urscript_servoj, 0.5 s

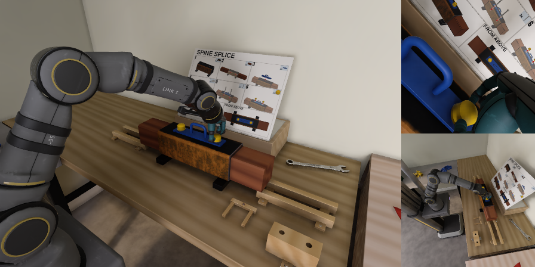R joints 2 27 -13 90 27 30 -31, 595 -80 956, 0 0 -100, 100 0 0, 14, tips 15 20 91, 14 57 91, 6 37 53. Torso joints 511. Base. Camera 18 -418 1348, 72 50 -48, 57 -82 -2
servoj([0.0286, 0.4699, -0.2338, 1.5687, 0.4648, 0.5192, -0.5427])
rq_move(211)
set_thumb([0.015, 0.020, 0.091])
set_index([0.014, 0.057, 0.091])
set_middle([0.006, 0.037, 0.053])
set_torso([0.511])
set_base([0.000, 0.000, 0.0000])

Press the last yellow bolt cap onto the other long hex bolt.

servoj([0.0224, 0.4570, -0.2451, 1.5513, 0.4509, 0.5493, -0.5259])
rq_move(194)
set_thumb([0.014, 0.016, 0.091])
set_index([0.013, 0.060, 0.092])
